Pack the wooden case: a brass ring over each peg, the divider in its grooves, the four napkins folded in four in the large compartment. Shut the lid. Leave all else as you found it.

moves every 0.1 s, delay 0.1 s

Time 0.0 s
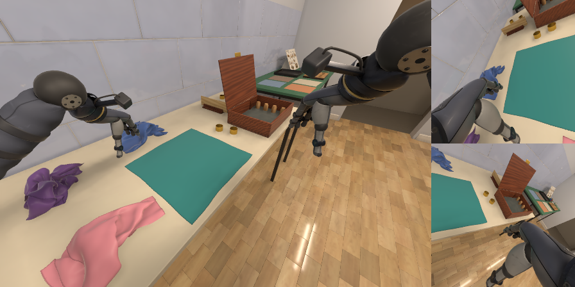C536 R553550328500600500498500600096t515488623i521606624m504606625r487607622l472604602e623535277 L429572351500600500502500400096t515512623i521394624m504394625r487393622l472396602e377564280 E499536

hold
E510501
E534504
E567508
E599511
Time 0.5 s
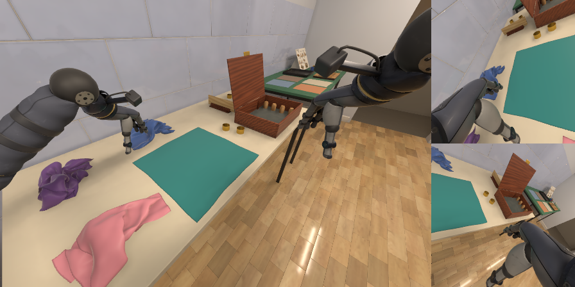C537 R565550321500600500511500599096t515488623i521606624m504606625r487607622l472604602e628534262 L444571358500600500490500401096t515512623i521394624m504394625r487393622l472396602e384564295 E506537

E621513
E629514
E620513
E595511
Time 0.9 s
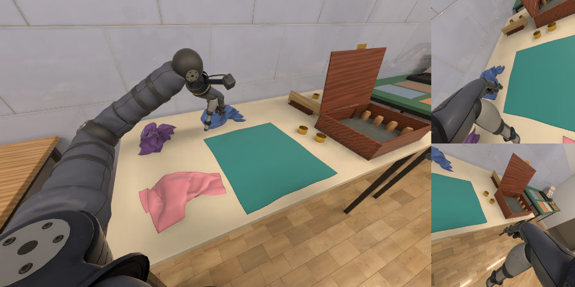C540 R600549282500600500554500584096t515488623i521606624m504606625r487607622l472604602e630533201 L509570370500600500446500416096t515512623i521394624m504394625r487393622l472396602e427563340 E533540

E559507
hold
hold
hold
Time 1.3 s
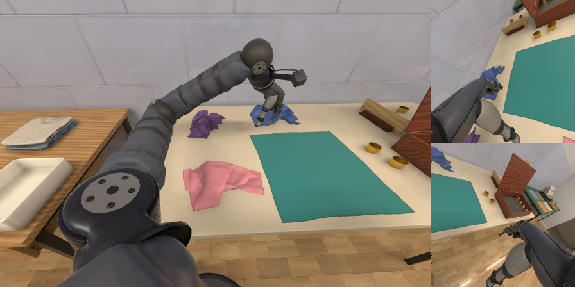C542 R610548254500600500574500567096t515488623i521606624m504606625r487607622l472604602e618533168 L546569363500600500426500433096t515512623i521394624m504394625r487393622l472396602e458562356 E548541

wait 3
E499500
E485507
E458521
E424539
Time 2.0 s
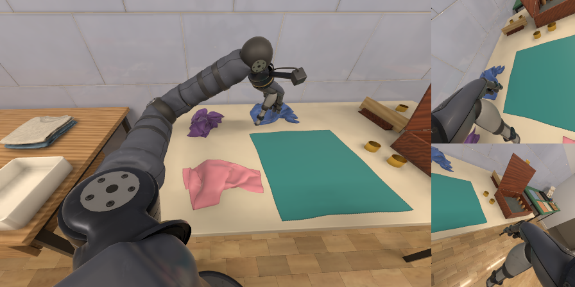C543 R610548257500600500573500569096t515488623i521606624m504606625r487607622l472604602e620532172 L542569365500600500428500431096t515512623i521394624m504394625r487393622l472396602e455562355 E547542

E394554
E376563
E374564
E388557
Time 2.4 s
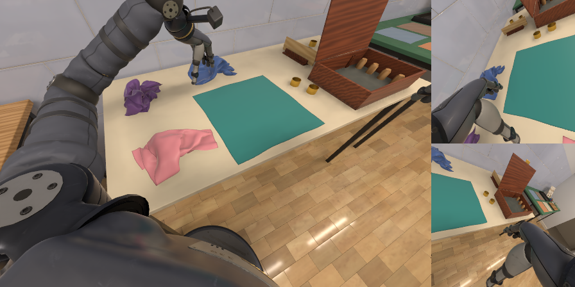C556 R586543305500600500535500594096t515488623i521606624m504606625r487607622l472604602e633528232 L479565372500600500465500406096t515512623i521394624m504394625r487393622l472396602e405557326 E521555

E416542
hold
hold
hold
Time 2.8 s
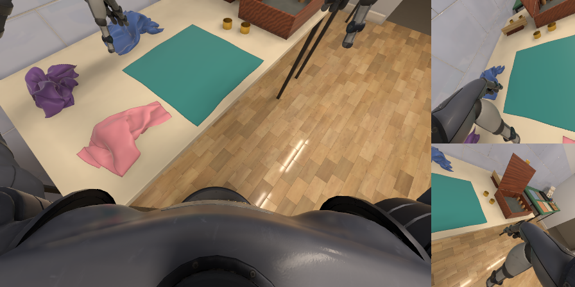C566 R555540333500600500500500600096t515488623i521606624m504606625r487607622l472604602e624525282 L431562359500600500500500400096t515512623i521394624m504394625r487393622l472396602e378554289 E501566

hold
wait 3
R500499500 L500499500
R500497500 L500497500
R500493500e500493500 L500493500e500493500
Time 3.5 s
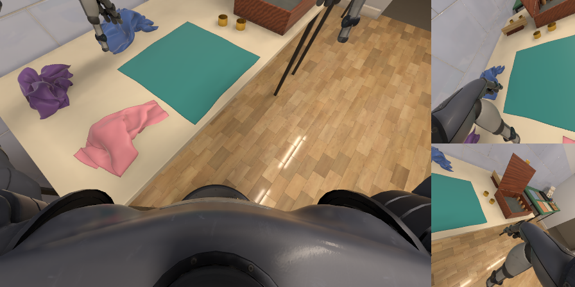C566 R555540334500600500500500600096t515488623i521606624m504606625r487607622l472604602e624525283 L430561358500600500501500400096t515512623i521394624m504394625r487393622l472396602e378554289 E500566

R500489500e501487500 L500488500e499487499
R500485499e501484500 L500484499e499483499
R500481499e500481499 L500482499e500481500
R500477500e499479500 L500478500e501480501
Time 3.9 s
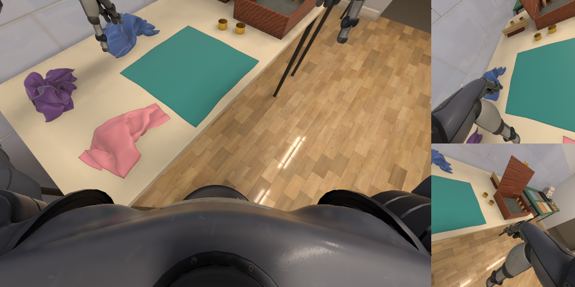C566 R555540334500600500500500600096t515488623i521606624m504606625r487607622l472604602e624525283 L430562358500600500501500400096t515512623i521394624m504394625r487393622l472396602e378554288 E500566

R500474500e498478501 L500474500e502478502
R500478500e499480501 L500477500e501480501
R500480500e500480500 L500480500e500480500
R500480500e500480500 L500480500e500480500
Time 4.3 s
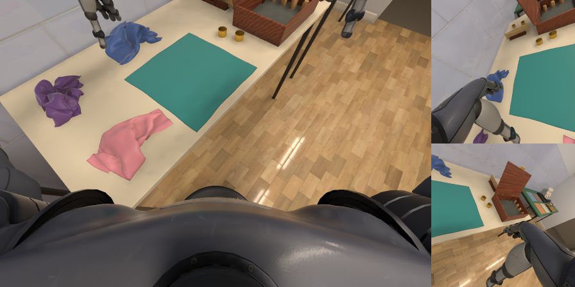C566 R555538334500600500500500600096t515488623i521606624m504606625r487607622l472604602e624523283 L430560358500600500501500400096t515512623i521394624m504394625r487393622l472396602e378552289 E500566

R500481500e500481500 L500481500e500481500
R500481500e500481500 L500481500e500481500
R500481500e500481500 L500481500e500480500
R500481500e500481500 L500481500e500481500
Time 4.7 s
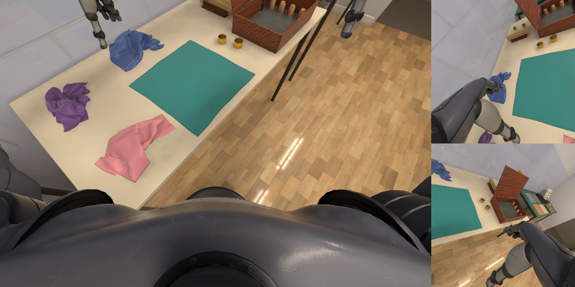C566 R555538334500600500500500600096t515488623i521606624m504606625r487607622l472604602e624524283 L430560358500600500501500400096t515512623i521394624m504394625r487393622l472396602e378554289 E500566

R500482500e500481500 L500481500e500482500
R500480500e500480500 L500480500e500480500
R500480500e500480500 L500480500e500480500
R500481499e500481500 L500481500e500480499
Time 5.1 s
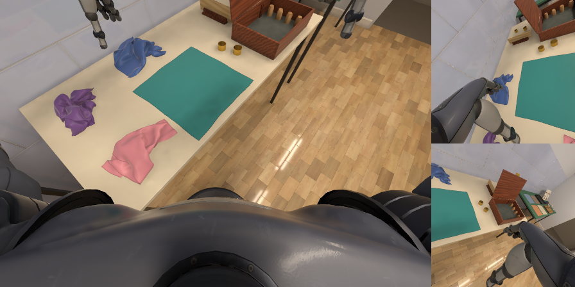C566 R555538334500600500500500600096t515488623i521606624m504606625r487607622l472604602e624523283 L430560358500600500501500400096t515512623i521394624m504394625r487393622l472396602e378552289 E500566

R500480499e500480500 L500480499e500480500
R500480500e500480500 L500479499e500480500
R500481500e500480500 L500481500e500481500
R500480500e500480500 L500480500e500480500
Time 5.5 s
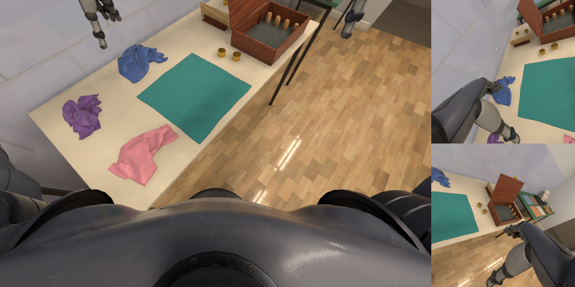C566 R555539334500600500500500600096t515488623i521606624m504606625r487607622l472604602e624523283 L430560358500600500501500400096t515512623i521394624m504394625r487393622l472396602e378553289 E500566

R500479500e500480500 L500479500e500479500
R500480500e500480500 L500481500e500480500
R500479500e500480500 L500480500e500480500
R500480500e500480500 L500479500e500480500
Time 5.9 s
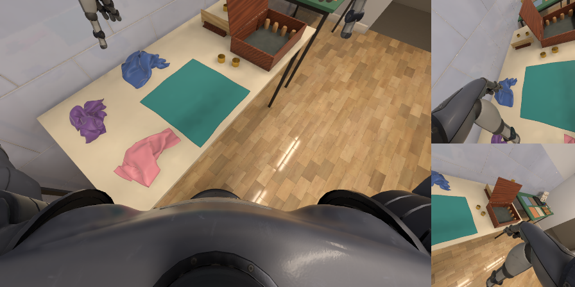C566 R555538334500600500500500600096t515488623i521606624m504606625r487607622l472604602e624524283 L430560358500600500501500400096t515512623i521394624m504394625r487393622l472396602e378554289 E500566

R500480500e500480500 L500479500e500480500
R500480500e500480500 L500480500e500480500
R500481500e500481500 L500481500e500481499
R500481499e500481500 L500481500e500481500
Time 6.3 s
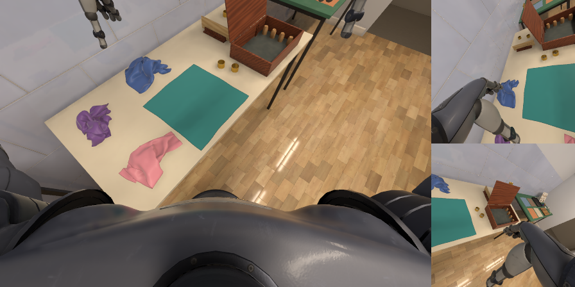C566 R555538334500600500500500600096t515488623i521606624m504606625r487607622l472604602e624524283 L430560358500600500501500400096t515512623i521394624m504394625r487393622l472396602e378553289 E500566

R500481499e500481500 L500481500e500481499
R500483500e501481499 L500483499e499481499
R500486500e501483499 L500486499e498483498
R500490500e501487499 L500490500e499487498
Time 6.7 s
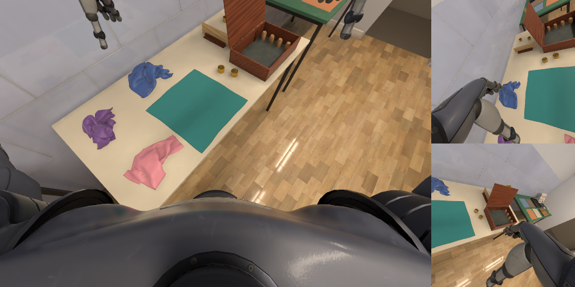C566 R555539334500600500500500600096t515488623i521606624m504606625r487607622l472604602e624524283 L430560358500600500501500400096t515512623i521394624m504394625r487393622l472396602e378554289 E500566

R500494500 L500494500
hold
hold
hold
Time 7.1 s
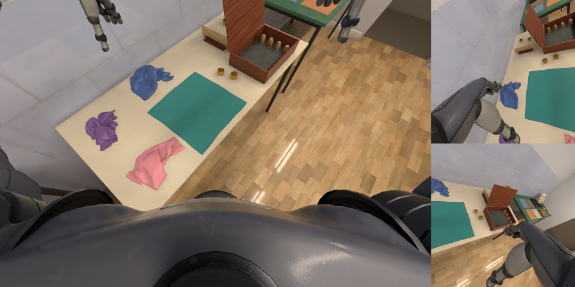C566 R555540334500600500500500600096t515488623i521606624m504606625r487607622l472604602e624525283 L430561358500600500501500400096t515512623i521394624m504394625r487393622l472396602e378554288 E500566

hold
hold
B500500499
L500500500 B500500497
B500500495
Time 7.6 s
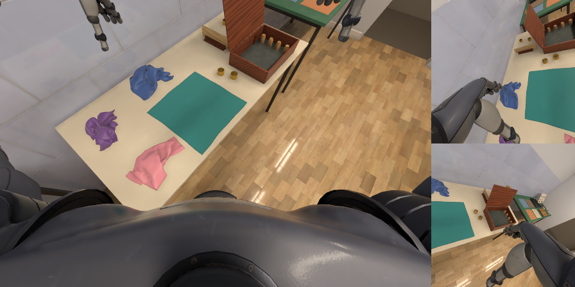C566 R555540334500600500500500600096t515488623i521606624m504606625r487607622l472604602e624524283 L430561358500600500501500400096t515512623i521394624m504394625r487393622l472396602e378554288 E500566

B500500493
B500500491
B500500489
B500500487
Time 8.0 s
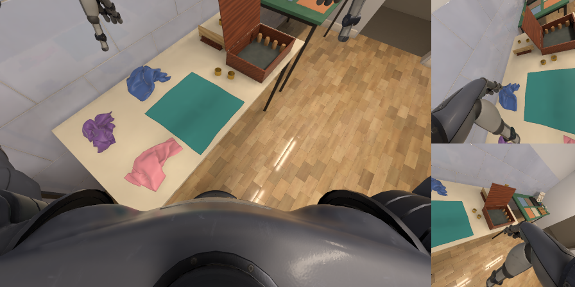C566 R555540334500600500500500600096t515488623i521606624m504606625r487607622l472604602e624524283 L430561358500600500501500400096t515512623i521394624m504394625r487393622l472396602e377554288 E500566

B500500486
B500500485
B500500485
B500500484
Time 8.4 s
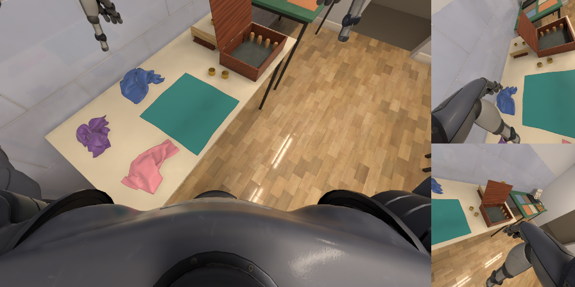C566 R555540334500600500500500600096t515488623i521606624m504606625r487607622l472604602e624524282 L430561358500600500501500400096t515512623i521394624m504394625r487393622l472396602e378554288 E500566

B500500483
B500500483
B500500483
B500500483
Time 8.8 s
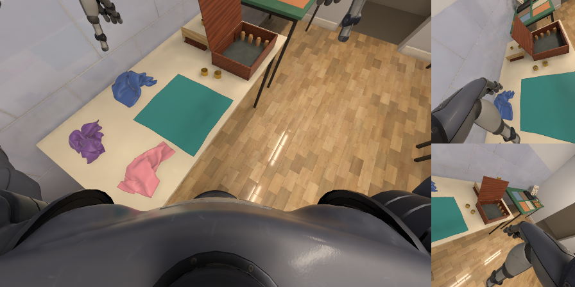C566 R555540334500600500500500600096t515488623i521606624m504606625r487607622l472604602e623524283 L430561358500600500501500400096t515512623i521394624m504394625r487393622l472396602e377554288 E500566

B500500484
B500500485
B500500486
B500500487
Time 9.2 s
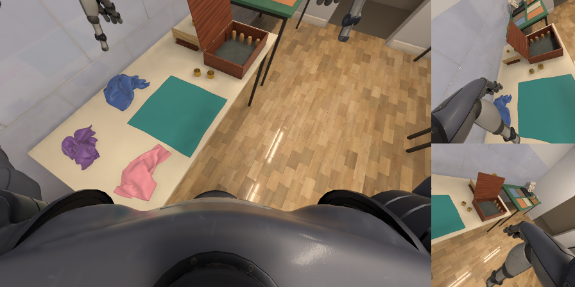C566 R555540334500600500500500600096t515488623i521606624m504606625r487607622l472604602e624524282 L430561358500600500501500400096t515512623i521394624m504394625r487393622l472396602e378554288 E500566

B500500489
B500500491
B500500492
B500500494
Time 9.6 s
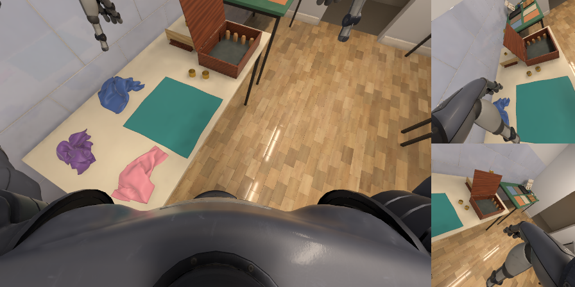C566 R555540334500600500500500600096t515488623i521606624m504606625r487607622l472604602e624524283 L430561358500600500501500400096t515512623i521394624m504394625r487393622l472396602e378554288 E500566

B500500496
hold
hold
hold
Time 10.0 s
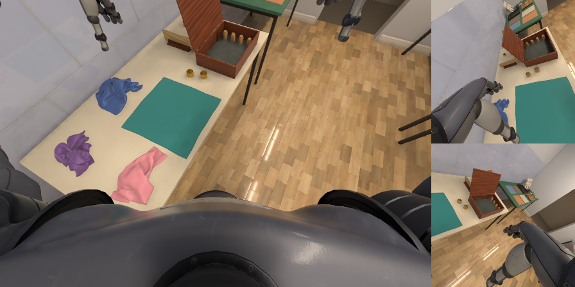C566 R555540334500600500500500600096t515488623i521606624m504606625r487607622l472604602e624524282 L430561358500600500501500400096t515512623i521394624m504394625r487393622l472396602e378554288 E500566

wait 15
E504501
E520501
E546502
E578503
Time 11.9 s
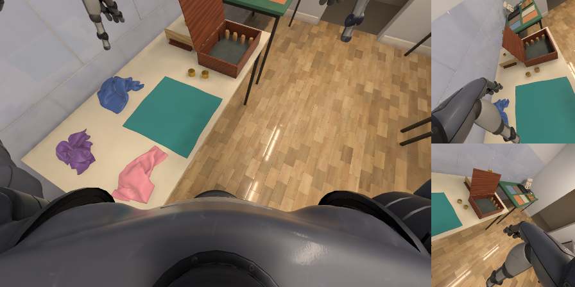C566 R559540331500600500504500600096t515488623i521606624m504606625r487607622l472604602e626524277 L436561361500600500496500400096t515512623i521394624m504394625r487393622l472396602e380554294 E503566

E608504
E632504
E648505
E655505
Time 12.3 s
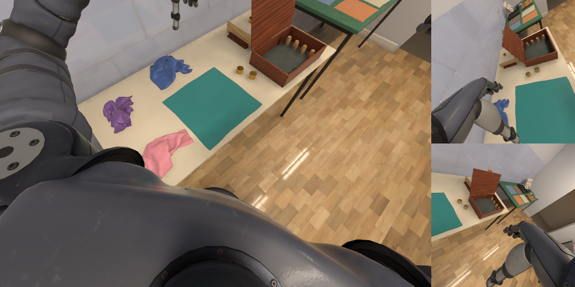C567 R596540294500600500549500587096t515488623i521606624m504606625r487607622l472604602e631524215 L501561377500600500451500413096t515512623i521394624m504394625r487393622l472396602e420554343 E530567

E653505
E641505
E621504
E594503
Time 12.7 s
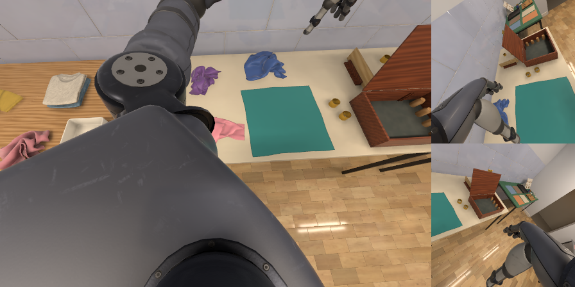C569 R612539224500600500592500539096t515488623i521606624m504606625r487607622l472604602e592524140 L587561348500600500408500461096t515512623i521394624m504394625r487393622l472396602e502553370 E567568

E561502
hold
hold
hold
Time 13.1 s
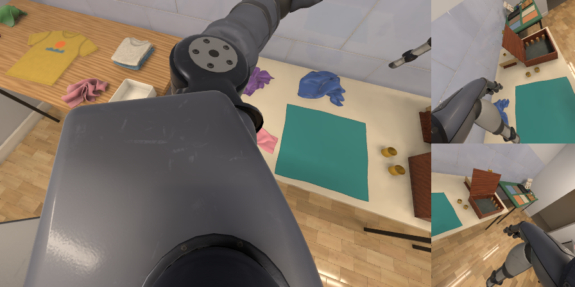C569 R605539195500600500599500513096t515488623i521606624m504606625r487607622l472604602e563524120 L614561321500600500401500487096t515512623i521394624m504394625r487393622l472396602e538553364 E583569

hold
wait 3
E492499
E472496
E443492
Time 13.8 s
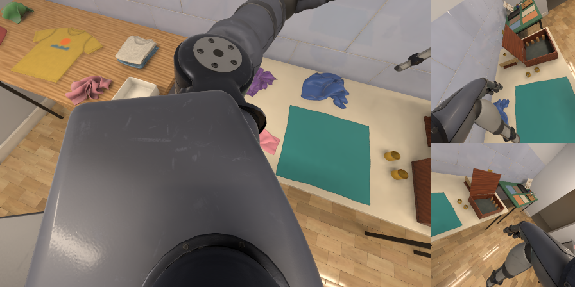C569 R605539195500600500599500513096t515488623i521606624m504606625r487607622l472604602e563524119 L614561321500600500401500487096t515512623i521394624m504394625r487393622l472396602e538553364 E583569

E412488
E384484
E363481
E349480
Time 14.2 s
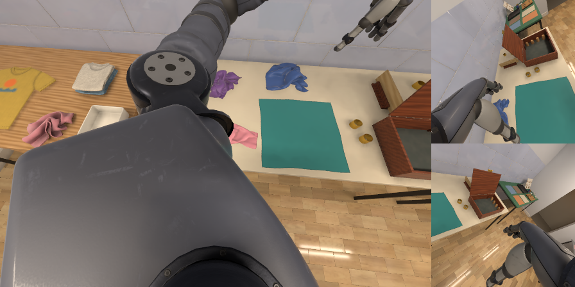C567 R613540230500600500590500544096t515488623i521606624m504606625r487607622l472604602e597524145 L580561352500600500410500456096t515512623i521394624m504394625r487393622l472396602e494554369 E564566

E345479
E350479
E364481
E386484
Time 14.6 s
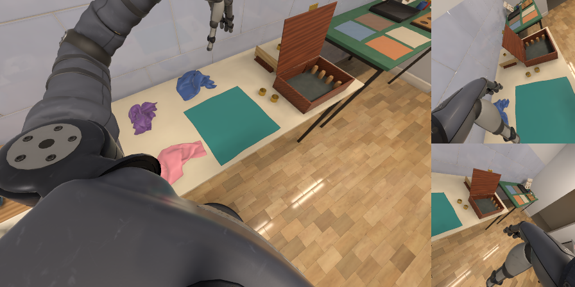C561 R592541299500600500543500590096t515488623i521606624m504606625r487607622l472604602e632526222 L491563375500600500457500410096t515512623i521394624m504394625r487393622l472396602e413555335 E526561

E416489
E449493
hold
hold
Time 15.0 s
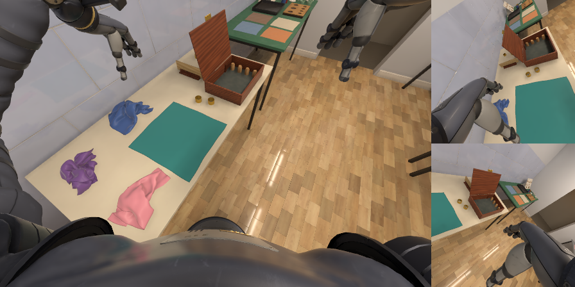C558 R556542331500600500501500600096t515488623i521606624m504606625r487607622l472604602e625527278 L432564357500600500499500400096t515512623i521394624m504394625r487393622l472396602e379556288 E501557

hold
hold
hold
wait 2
B493500500
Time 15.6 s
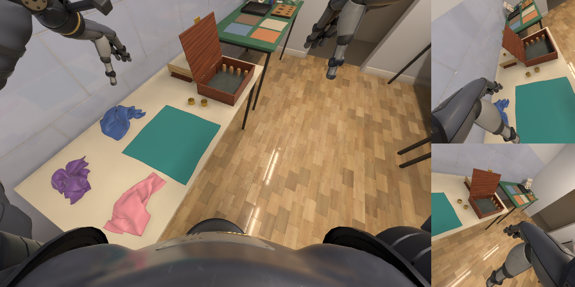C558 R554542332500600500499500600096t515488623i521606624m504606625r487607622l472604602e624527280 L430564356500600500501500400096t515512623i521394624m504394625r487393622l472396602e378556286 E500557

B480500500
B465500500
B454500500
B446500500
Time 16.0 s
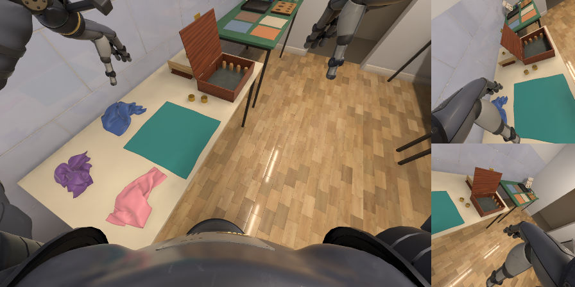C558 R554543331500600499499501600096t515488623i521606624m504606625r487607622l472604602e624527279 L430564355500600499501499400096t515512623i521394624m504394625r487393622l472396602e378556284 E500557

B442500499
B444500499
B451500500
B460500500
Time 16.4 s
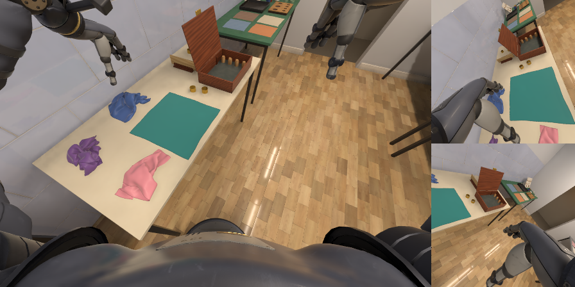C557 R554542332500600500499500600096t515488623i521606624m504606625r487607622l472604602e624527282 L430563356500600500501500400096t515512623i521394624m504394625r487393622l472396602e377557287 E500557

B473500500
B488500499
B498500492
B501500477
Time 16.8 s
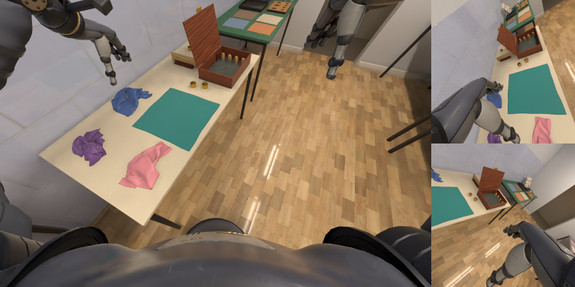C557 R554542332500600500499500600096t515488623i521606624m504606625r487607622l472604602e624527281 L430563356500600501501501400096t515512623i521394624m504394625r487393622l472396602e378557287 E500557

L502502504 B501500460
R503500498 B500500447
L504497497 B500500438
R503499496 B500500433
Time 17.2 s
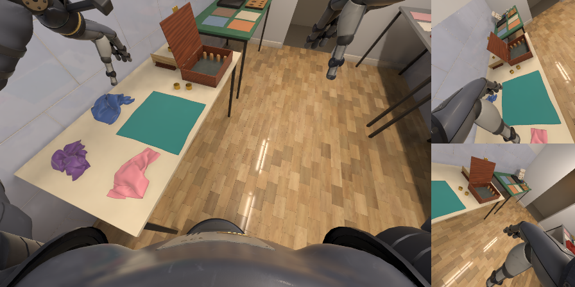C558 R555542331500600500499500600096t515488623i521606624m504606625r487607622l472604602e623527283 L430564356500600500501500400096t515512623i521394624m504394625r487393622l472396602e376556282 E500557

B500500435
B500500442
B500500452
B500500466
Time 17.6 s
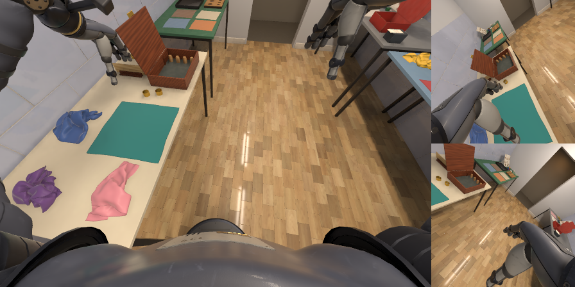C558 R555542331500600500499500600096t515488623i521606624m504606625r487607622l472604602e624527280 L430564356500600500501500400096t515512623i521394624m504394625r487393622l472396602e378556286 E500557

L499499498 B500500484
R498499500 L497500498 B501500497
B505500501
B509500501
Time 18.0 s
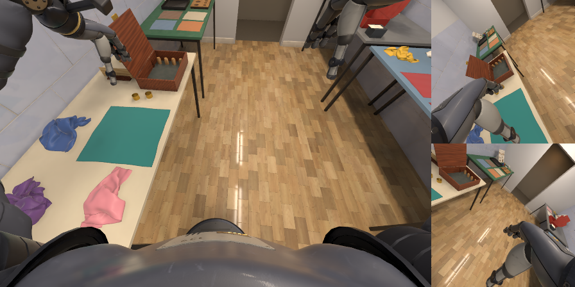C558 R554542332500600500499500600096t515488623i521606624m504606625r487607622l472604602e624527281 L430564356500600500501500400096t515512623i521394624m504394625r487393622l472396602e377557286 E500557

B513500501
B516500501
L502500501 B520500501
B525500500
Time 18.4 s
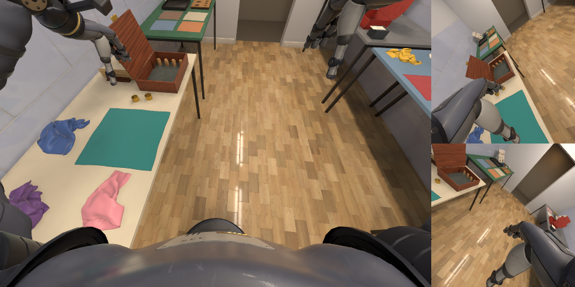C558 R554542332500600500499500600096t515488623i521606624m504606625r487607622l472604602e623527281 L430564356500600500501500400096t515512623i521394624m504394625r487393622l472396602e377557286 E500557

B529500500
B532500500
B536500501
B539500501
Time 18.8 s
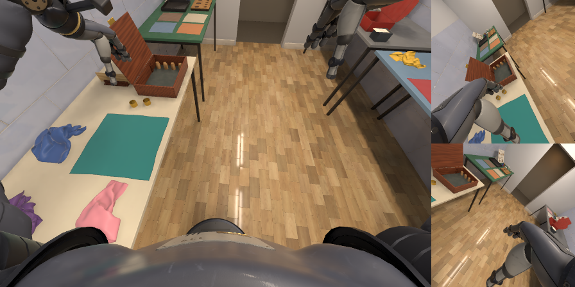C558 R554542332500600500499500600096t515488623i521606624m504606625r487607622l472604602e624527279 L430564356500600500501500400096t515512623i521394624m504394625r487393622l472396602e378557284 E500557

B542500501
B546500500
B550500500
B552500501
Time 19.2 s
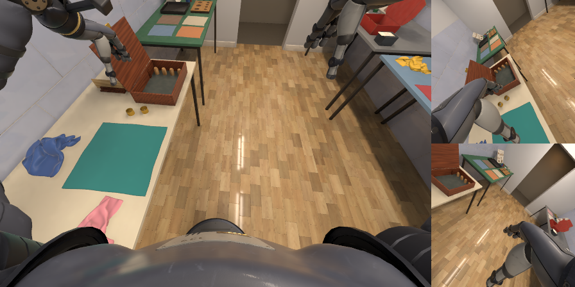C558 R554542332500600500499500600096t515488623i521606624m504606625r487607622l472604602e624527281 L430564356500600500501500400096t515512623i521394624m504394625r487393622l472396602e378557286 E500557

B555500501
B558500501
B560500501
B562500501
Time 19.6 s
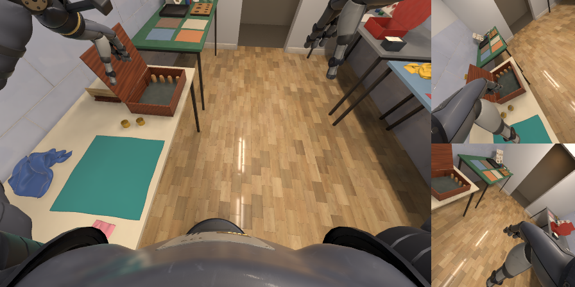C558 R554542332500600500499500600096t515488623i521606624m504606625r487607622l472604602e624527277 L430564356500600500501500400096t515512623i521394624m504394625r487393622l472396602e378557283 E500557

B564500501
B567500501
B569500501
B570500501
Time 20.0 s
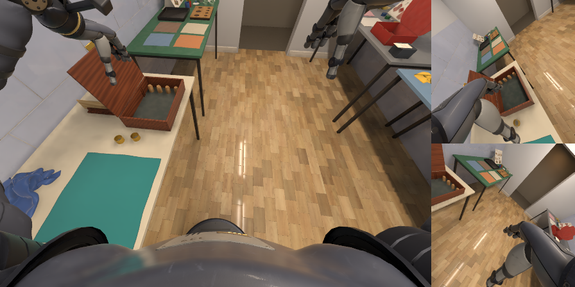C558 R554542332500600500499500600096t515488623i521606624m504606625r487607622l472604602e624527281 L430564356500600500501500400096t515512623i521394624m504394625r487393622l472396602e377556286 E500557

B571500501
B572500501
B573500501
B573500501
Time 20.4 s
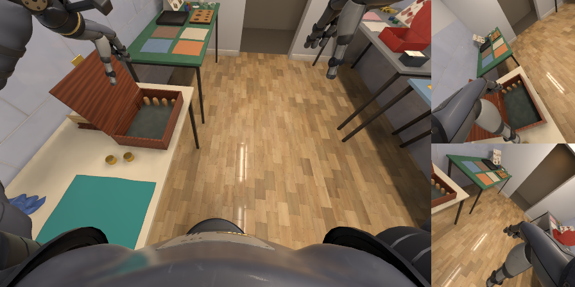C558 R554542332500600500499500600096t515488623i521606624m504606625r487607622l472604602e624527280 L430564356500600500501500400096t515512623i521394624m504394625r487393622l472396602e377556286 E500557

B574500501
B575500501
B575500501
B574500501
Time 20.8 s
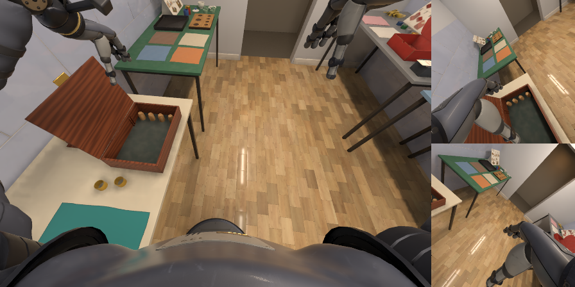C558 R554542332500600500499500600096t515488623i521606624m504606625r487607622l472604602e624527280 L430564356500600500501500400096t515512623i521394624m504394625r487393622l472396602e377556286 E500557

B573500501
B573500501
B572500501
B571500501
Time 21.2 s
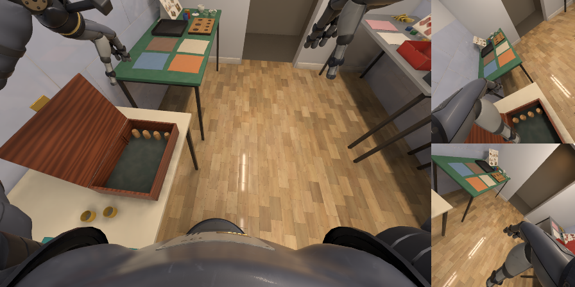C558 R554542332500600500499500600096t515488623i521606624m504606625r487607622l472604602e624527276 L430564356500600500501500400096t515512623i521394624m504394625r487393622l472396602e378556282 E500557

B570500501
B568500501
B566500501
B565500501
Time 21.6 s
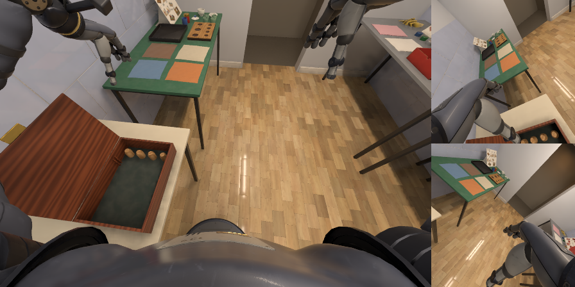C558 R554542332500600500499500600096t515488623i521606624m504606625r487607622l472604602e624527280 L430564356500600500501500400096t515512623i521394624m504394625r487393622l472396602e378556285 E500557

B563500501
B560500501
B557500501
B555500501
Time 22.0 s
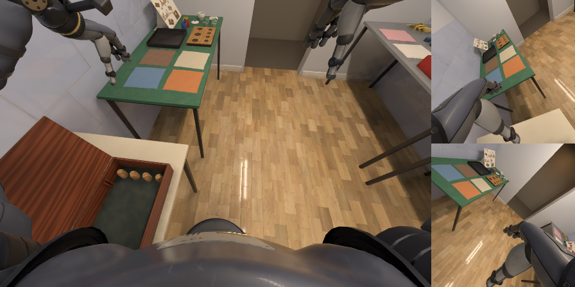C558 R554542332500600500499500600096t515488623i521606624m504606625r487607622l472604602e624527280 L430564356500600500501500400096t515512623i521394624m504394625r487393622l472396602e378556285 E500557

B552500500
B549500500
B546500501
B542500501
